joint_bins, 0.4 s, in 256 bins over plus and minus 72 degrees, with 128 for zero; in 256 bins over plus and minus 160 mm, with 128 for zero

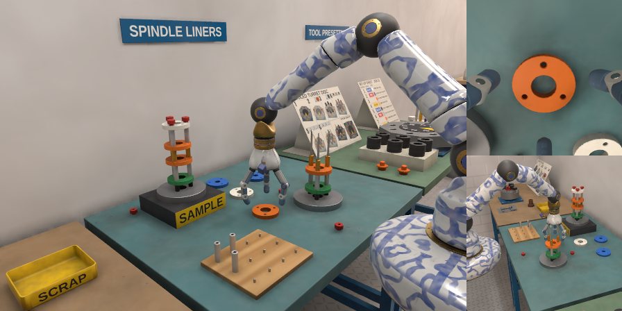R joints 14 42 29 94 -25 51 18, 556 65 875, -1 0 -100, 99 14 -1, 95, tips 0 -56 147, 48 28 147, -48 28 147. Torso joints 520. Base. Camera -78 755 1289, 71 -64 -29, -68 -73 -4

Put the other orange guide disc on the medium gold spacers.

126 131 126 128 126 125 130 171 128 128 128 128 128 128 128 128 128 128 128 128 128
